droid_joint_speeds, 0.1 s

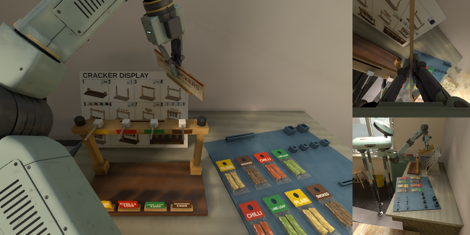R joints -35 120 54 84 57 106 -85, 648 -178 347, 11 -29 -95, 25 -92 31, 4. Torso joints 607. Base. Head -20 36. Camera 239 -29 492, 76 -28 -59, -34 -94 0

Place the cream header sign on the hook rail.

[0.00, 0.00, 0.00, 0.00, 0.00, 0.00, 0.00, 1.00, 0.000, 0.039, 0.062, 0.00, 0.00, 0.00]
